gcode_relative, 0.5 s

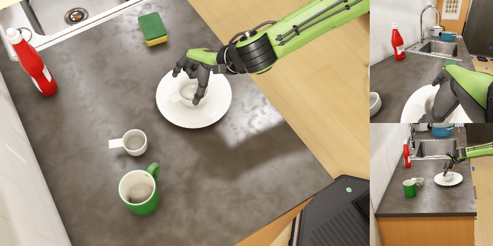R 457 -535 84, 50 1 -86, 3 -100 1, 56, tips 15 -2 125, 15 94 127, 6 44 74, -10 40 66. Camera 674 -81 843, -19 -43 -88, -87 50 -5

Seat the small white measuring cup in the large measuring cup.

G91 G1 X97.7 Y23.6 Z1.8 A0.9 B-1.8 C7.1 S52.3
M100 (thumb) 0.2 -1.7 -0.9
M100 (index) -0.1 -0.8 -1.1
M100 (middle) 0.0 -0.3 1.0
M100 (ring) 0.5 0.0 1.1
